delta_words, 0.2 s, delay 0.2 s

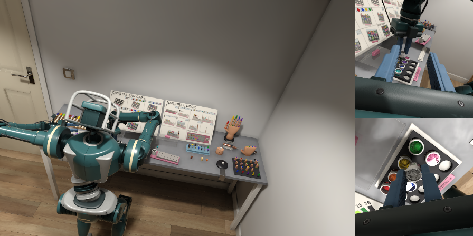R -267 1303 1285, 1 100 1, 67 0 -74, 24. L -506 1182 1228, 99 0 16, 16 -1 -99, 44. Base. Camera 1369, 10 63 77, 99 -16 0

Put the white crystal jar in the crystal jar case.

R left 76 down 6 near 43 ccw 2 close 24 L right 0 B500500500
